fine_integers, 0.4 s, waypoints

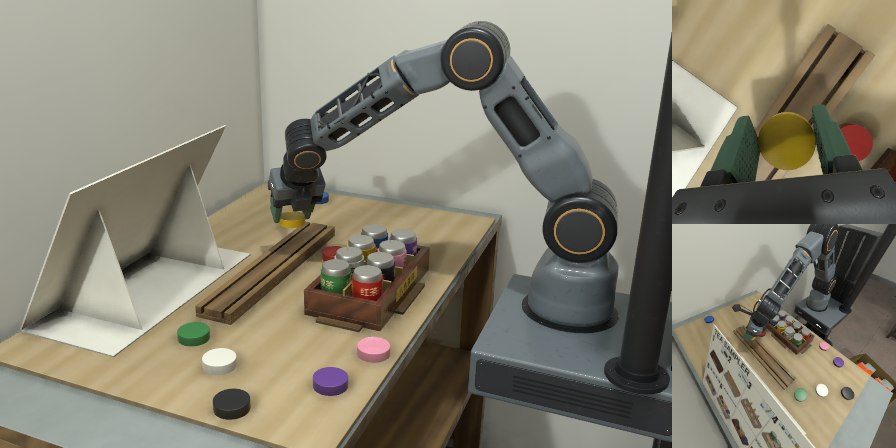R 607 -26 908, 38 -37 -85, -72 -70 -1, 51. Base. Camera -54 1205 1444, 39 -84 -38, -91 -41 0
60660,-2632,90764,26114,-11110,7583,5080,0,0,0

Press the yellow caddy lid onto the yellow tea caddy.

48051,722,93565,25354,-12277,7340,4061,-1,2,-2
